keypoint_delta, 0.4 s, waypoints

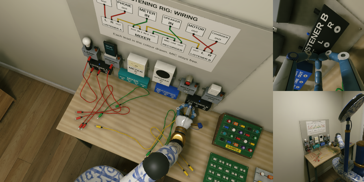R 304 1171 401, 37 6 93, -4 100 -6, 2, tips 0 -9 132, 8 4 131, -7 4 131. Base. Camera 1282, 1 93 38, 100 -1 0

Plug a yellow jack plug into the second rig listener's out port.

R497500494501495500501504499t500499501i501501501m499501501 B500500500
